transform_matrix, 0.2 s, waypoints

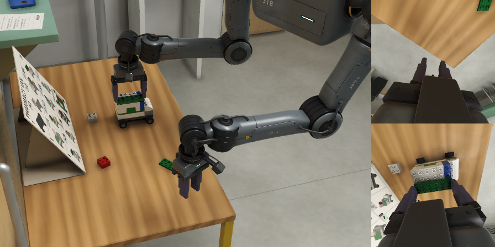R 284 -463 118, 0 0 -100, -89 46 0, 88. L 456 8 124, 0 0 -100, -100 2 0, 33. Base. Camera 1219 728 1183, -56 -55 -62, -72 70 3
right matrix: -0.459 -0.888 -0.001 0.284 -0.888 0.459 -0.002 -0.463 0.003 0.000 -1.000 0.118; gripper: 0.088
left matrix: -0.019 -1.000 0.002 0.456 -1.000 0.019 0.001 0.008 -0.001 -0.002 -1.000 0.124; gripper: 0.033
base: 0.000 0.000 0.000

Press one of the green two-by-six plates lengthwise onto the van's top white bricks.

right matrix: -0.459 -0.889 -0.004 0.278 -0.889 0.459 -0.001 -0.459 0.003 0.003 -1.000 0.103; gripper: 0.076
left matrix: -0.019 -1.000 0.001 0.455 -1.000 0.019 0.002 0.009 -0.002 -0.001 -1.000 0.124
